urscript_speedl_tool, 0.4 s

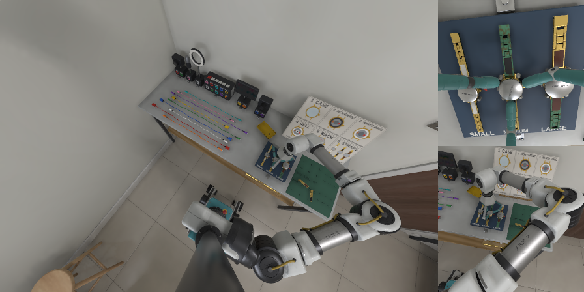R 369 948 260, 0 100 0, 37 0 -93, 37, tips 0 -25 167, 21 13 168, -21 13 168. Base. Camera 951, -1 93 36, 100 1 0

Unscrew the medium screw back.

speedl(in_tool([0.000, 0.000, 0.000, 0.01, 0.00, 2.23]), a=5)
rq_move(201)
set_thumb([0.000, 0.000, 0.000])
set_index([0.000, 0.000, 0.000])
set_middle([0.000, 0.000, 0.000])
set_base([0.000, 0.000, 0.000])
